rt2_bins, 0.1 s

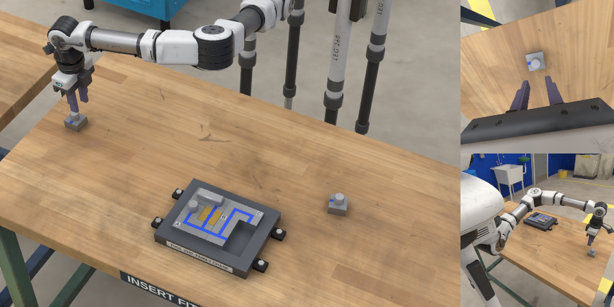R 727 -264 96, -1 2 -100, -99 -15 0, 32. Base. Camera 1675 896 1452, -56 -40 -73, -59 81 1

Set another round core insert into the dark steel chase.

0 128 125 123 128 128 128 181 128 128 128
